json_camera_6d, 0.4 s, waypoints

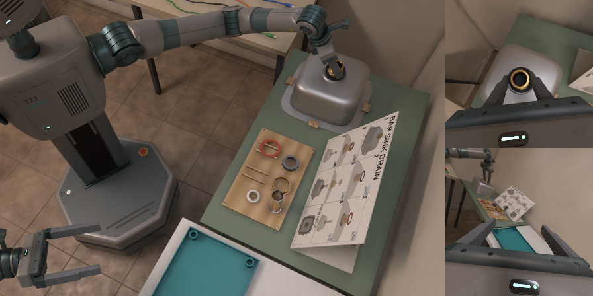R -314 245 963, 97 -14 21, 25 55 -79, 128. L 396 -280 1358, 51 39 77, 9 86 -50, 59. Base. Camera 1194, -2 -50 -87
{"right": {"position": [-0.314, 0.245, 0.963], "rotation": [0.006, -0.821, -0.571, 0.251, 0.554, -0.794], "gripper": 0.128}, "left": {"position": [0.396, -0.280, 1.358], "rotation": [0.856, -0.326, -0.401, 0.095, 0.862, -0.498], "gripper": 0.059}, "base": [0.000, 0.000, 0.000]}

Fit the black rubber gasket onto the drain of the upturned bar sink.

{"right": {"position": [-0.312, 0.245, 0.963], "rotation": [0.008, -0.821, -0.571, 0.251, 0.554, -0.794], "gripper": 0.128}, "left": {"position": [0.396, -0.268, 1.373], "rotation": [0.868, -0.312, -0.387, 0.088, 0.863, -0.498], "gripper": 0.058}, "base": [0.000, 0.000, 0.000]}
